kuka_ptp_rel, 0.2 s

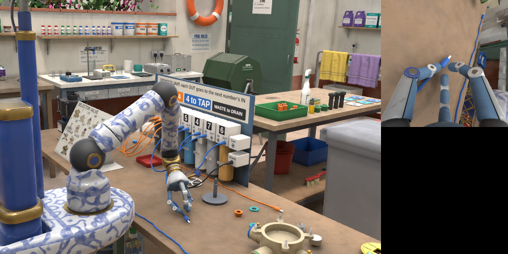R joints 3 54 26 108 120 -78 52, 417 -54 36, -23 -73 -64, -93 -3 38, 18, tips 0 -17 147, 15 8 146, -15 9 146. Torso joints 516. Base. Camera -477 -1169 741, 61 75 -26, 78 -62 4

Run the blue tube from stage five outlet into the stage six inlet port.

PTP_REL {A1 0.05, A2 1.34, A3 -0.79, A4 0.00, A5 -0.94, A6 1.02, A7 0.77}
GRIP(18.6)
